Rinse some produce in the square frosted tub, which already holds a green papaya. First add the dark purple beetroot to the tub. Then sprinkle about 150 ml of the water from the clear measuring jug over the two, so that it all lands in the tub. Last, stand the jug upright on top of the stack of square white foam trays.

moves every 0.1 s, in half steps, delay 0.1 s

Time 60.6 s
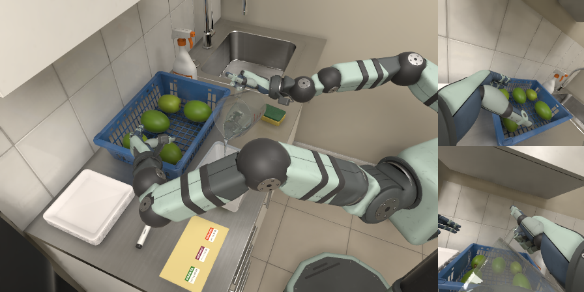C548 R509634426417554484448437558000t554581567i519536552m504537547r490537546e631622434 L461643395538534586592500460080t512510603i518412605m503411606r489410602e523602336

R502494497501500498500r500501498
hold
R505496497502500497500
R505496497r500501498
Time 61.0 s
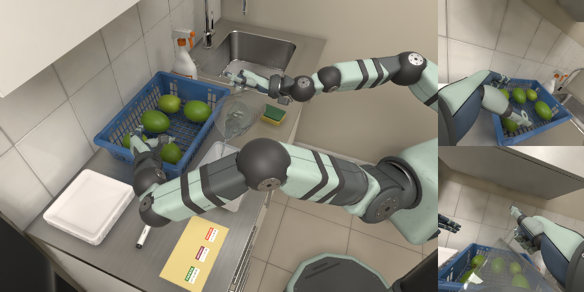C548 R508633426417554485448437557000t554581567i519536552m504537547r490537545e631621434 L461643395538534586592500460080t512510603i518412605m503411606r489410602e523602336

hold
R504496495503500500500
hold
R504496495
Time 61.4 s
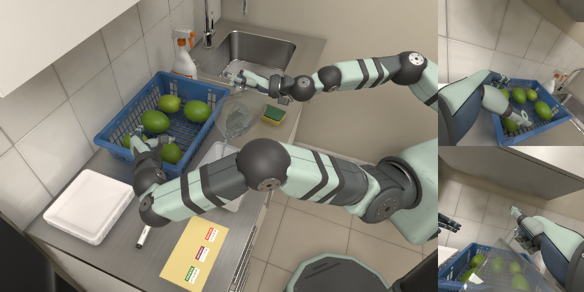C548 R508633426418555485447436556000t554581567i519536552m504537547r490537545e631621434 L461643395538534586592500460080t512510603i518412605m503411606r489410602e523602336

R502496497502500497500
R505494494
R507494491r500501498
R511494486501500498500
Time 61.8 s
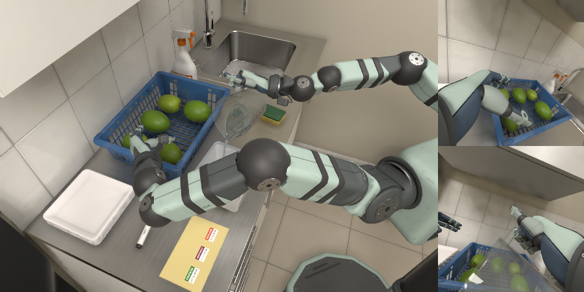C548 R508633425418556486447436556000t554581567i519536552m504537547r490537545e630620433 L461643395538534586592500460080t512510603i518412605m503411606r489410602e523602336

R516496480504500498500
R518494474e502500501
R519494469e502502501
R520496468501500498500e501498498
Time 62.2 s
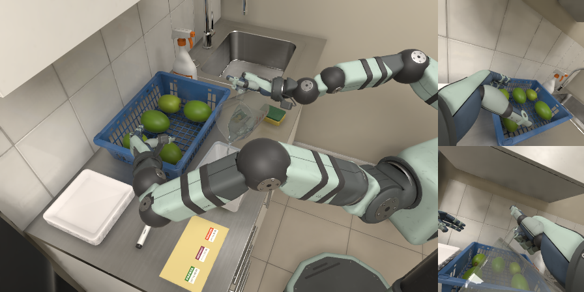C548 R510633421419556487446435554000t554581567i519536552m504537547r490537545e631619433 L461643395538534586592500460080t512510603i518412605m503411606r489410602e523602336

R522496466e500494497
R520494468502500497500e502492497
R520496472e498492496
R517496475e499492494
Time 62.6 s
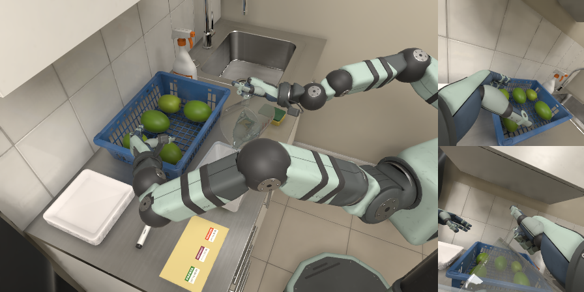C548 R513633415419557487446436554000t554580567i519536551m504537547r490537545e632618434 L461643395538534586592500460080t512510603i518412605m503411606r489410602e523602336

R512496482501500498500
R507496488504500498500
R505496494
R504496495
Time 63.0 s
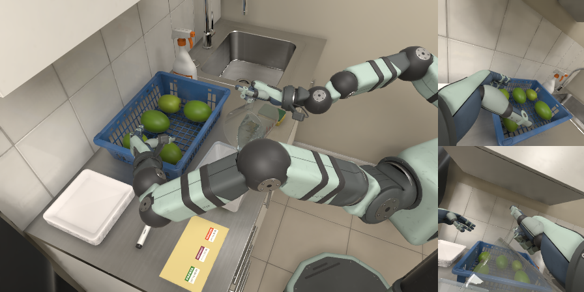C548 R515632411419558488446435553000t554580567i519536551m504537547r490537545e632617433 L461643395538534586592500460080t512510603i518412605m503411606r489410602e523602336

R502496497501500498500
hold
R504496498
R504496498501500498500
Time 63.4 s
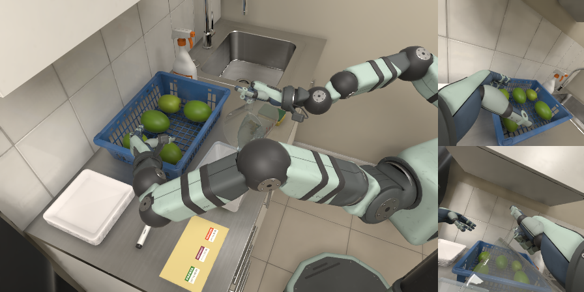C548 R515632411420558488445435553000t554580567i519536551m504537547r490537545e632616433 L461643395538534586592500460080t512510603i518412605m503411606r489410602e523602336

hold
hold
hold
hold
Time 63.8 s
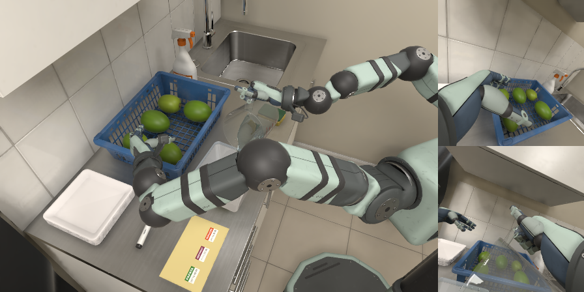C548 R515632411420559489445435553000t554580567i519536551m504537547r490537545e632616433 L461643395538534586592500460080t512510603i518412605m503411606r489410602e523602336

hold
hold
hold
hold
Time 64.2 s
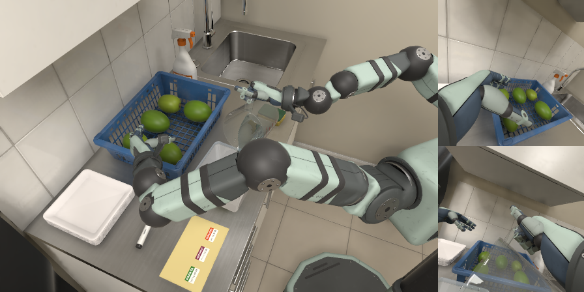C548 R515632411420559489445435553000t554580567i519536551m504537547r490537545e632616433 L461643395538534586592500460080t512510603i518412605m503411606r489410602e523602336

hold
hold
hold
hold
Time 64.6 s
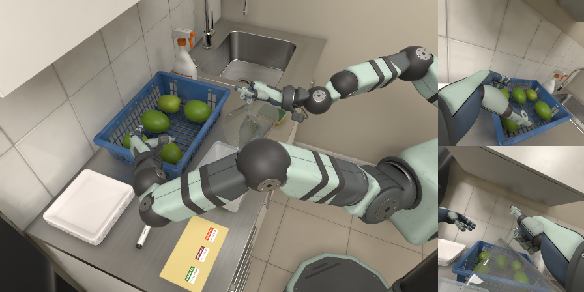C548 R515632411420559489445435553000t554580567i519536551m504537547r490537545e632616433 L461643395538534586592500460080t512510603i518412605m503411606r489410602e523602336

hold
hold
hold
hold
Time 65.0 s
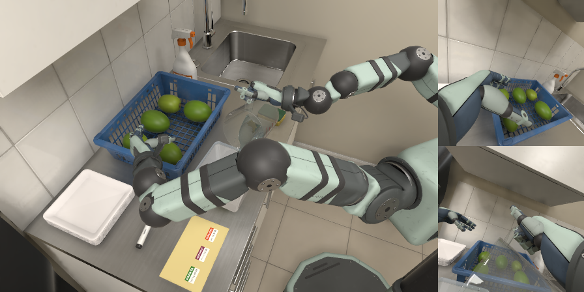C548 R515632411420559489445435553000t554580567i519536551m504537547r490537545e632616433 L461643395538534586592500460080t512510603i518412605m503411606r489410602e523602336

hold
hold
hold
hold
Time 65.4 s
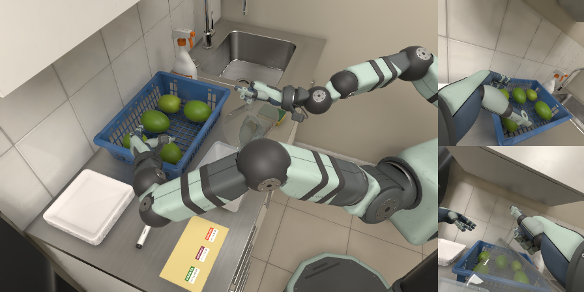C548 R515632411420559489445435553000t554580567i519536551m504537547r490537545e632616433 L461643395538534586592500460080t512510603i518412605m503411606r489410602e523602336

hold
hold
hold
hold
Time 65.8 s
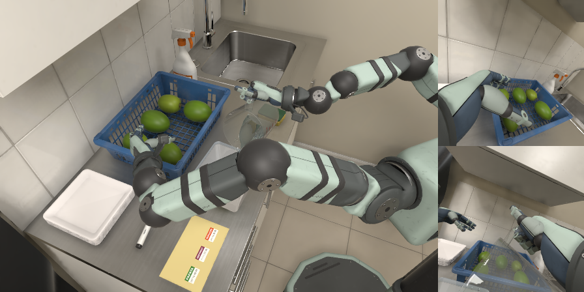C548 R515632411420559489445435553000t554580567i519536551m504537547r490537545e632616433 L461643395538534586592500460080t512510603i518412605m503411606r489410602e523602336

hold
hold
hold
hold
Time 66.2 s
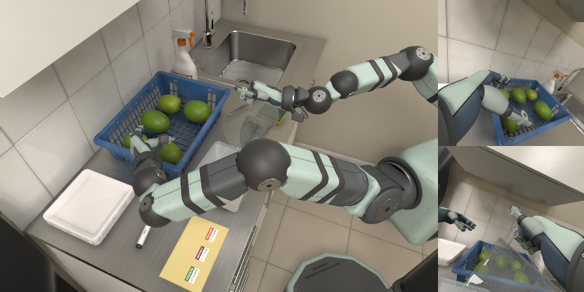C548 R515632411420559489445435553000t554580567i519536551m504537547r490537545e632616433 L461643395538534586592500460080t512510603i518412605m503411606r489410602e523602336

hold
hold
hold
hold
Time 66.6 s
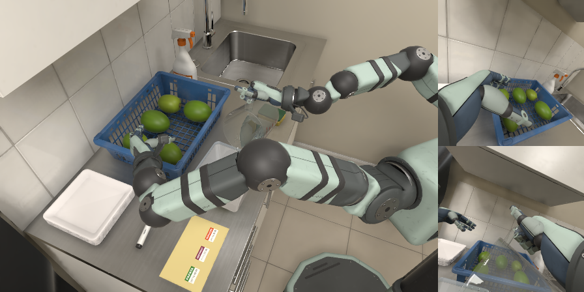C548 R515632411420559489445435553000t554580567i519536551m504537547r490537545e632616433 L461643395538534586592500460080t512510603i518412605m503411606r489410602e523602336

hold
hold
hold
hold
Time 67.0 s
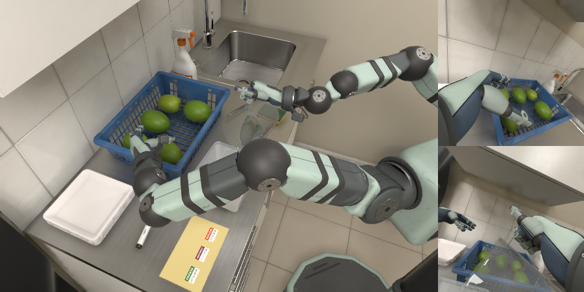C548 R515632411420559489445435553000t554580567i519536551m504537547r490537545e632616433 L461643395538534586592500460080t512510603i518412605m503411606r489410602e523602336

hold
hold
hold
hold
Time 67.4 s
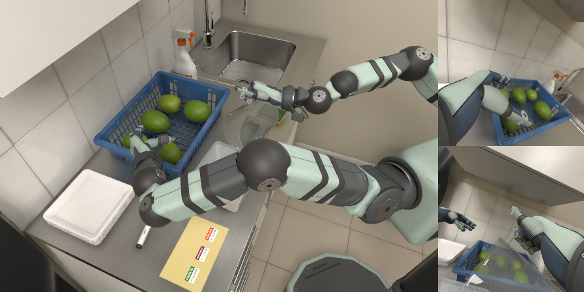C548 R515632411420559489445435553000t554580567i519536551m504537547r490537545e632616433 L461643395538534586592500460080t512510603i518412605m503411606r489410602e523602336

hold
hold
hold
hold
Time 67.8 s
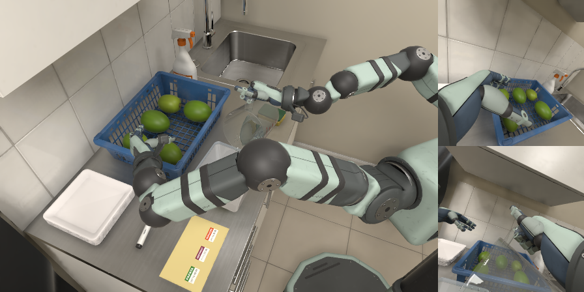C548 R515632411420559489445435553000t554580567i519536551m504537547r490537545e632616433 L461643395538534586592500460080t512510603i518412605m503411606r489410602e523602336

hold
hold
hold
hold
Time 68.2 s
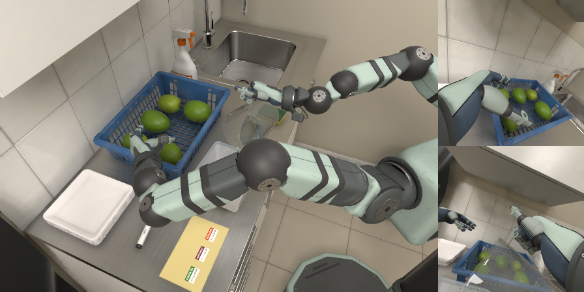C548 R515632411420559489445435553000t554580567i519536551m504537547r490537545e632616433 L461643395538534586592500460080t512510603i518412605m503411606r489410602e523602336

hold
hold
hold
hold
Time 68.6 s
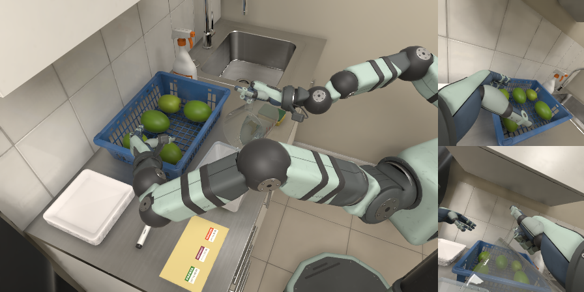C548 R515632411420559489445435553000t554580567i519536551m504537547r490537545e632616433 L461643395538534586592500460080t512510603i518412605m503411606r489410602e523602336

hold
hold
hold
hold
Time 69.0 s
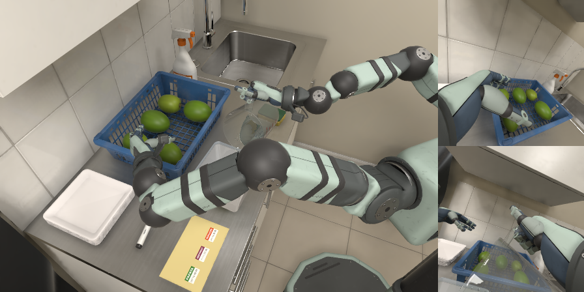C548 R515632411420559489445435553000t554580567i519536551m504537547r490537545e632616433 L461643395538534586592500460080t512510603i518412605m503411606r489410602e523602336

hold
hold
hold
hold
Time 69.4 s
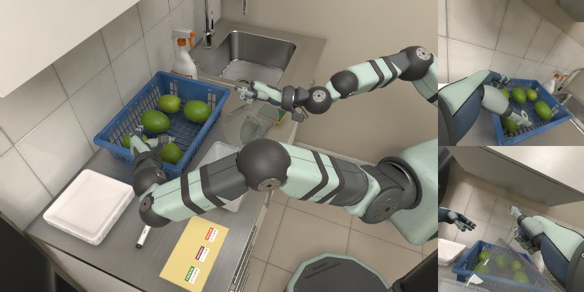C548 R515632411420559489445435553000t554580567i519536551m504537547r490537545e632616433 L461643395538534586592500460080t512510603i518412605m503411606r489410602e523602336

hold
hold
hold
hold
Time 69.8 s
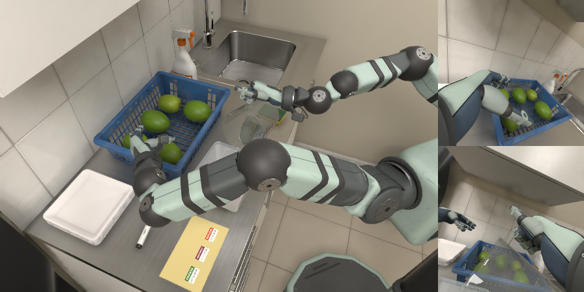C548 R515632411420559489445435553000t554580567i519536551m504537547r490537545e632616433 L461643395538534586592500460080t512510603i518412605m503411606r489410602e523602336

hold
hold
hold
hold
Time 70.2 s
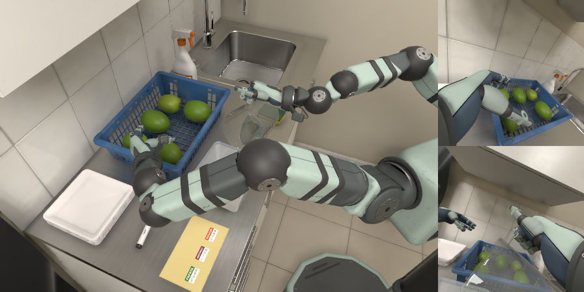C548 R515632411420559489445435553000t554580567i519536551m504537547r490537545e632616433 L461643395538534586592500460080t512510603i518412605m503411606r489410602e523602336

hold
hold
hold
hold
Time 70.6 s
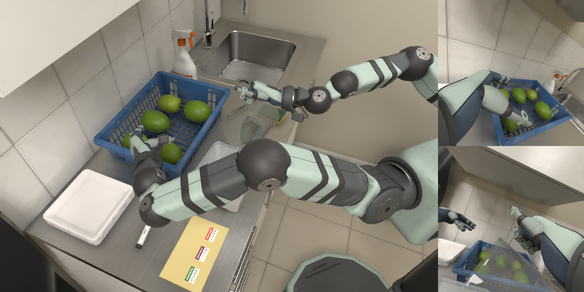C548 R515632411420559489445435553000t554580567i519536551m504537547r490537545e632616433 L461643395538534586592500460080t512510603i518412605m503411606r489410602e523602336

hold
hold
hold
hold
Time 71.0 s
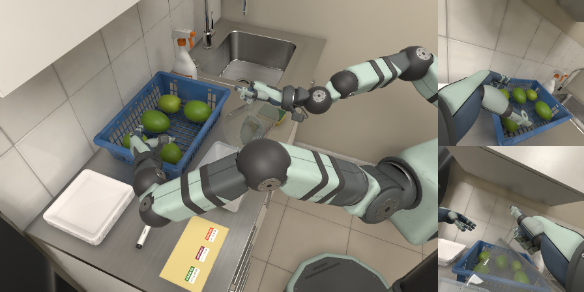C548 R515632411420559489445435553000t554580567i519536551m504537547r490537545e632616433 L461643395538534586592500460080t512510603i518412605m503411606r489410602e523602336

hold
hold
hold
hold
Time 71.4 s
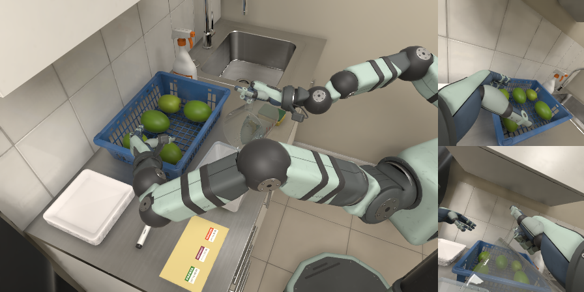C548 R515632411420559489445435553000t554580567i519536551m504537547r490537545e632616433 L461643395538534586592500460080t512510603i518412605m503411606r489410602e523602336

hold
hold
hold
hold
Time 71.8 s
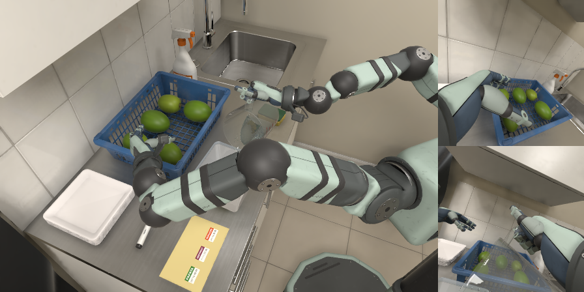C548 R515632411420559489445435553000t554580567i519536551m504537547r490537545e632616433 L461643395538534586592500460080t512510603i518412605m503411606r489410602e523602336

hold
hold
hold
hold
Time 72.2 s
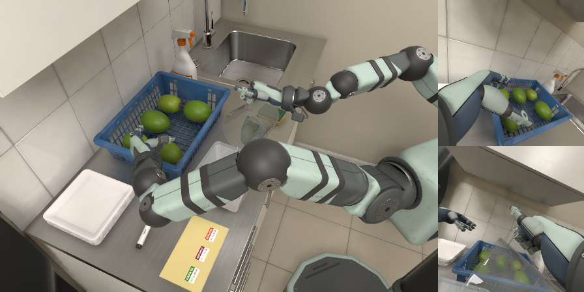C548 R515632411420559489445435553000t554580567i519536551m504537547r490537545e632616433 L461643395538534586592500460080t512510603i518412605m503411606r489410602e523602336

hold
hold
hold
hold
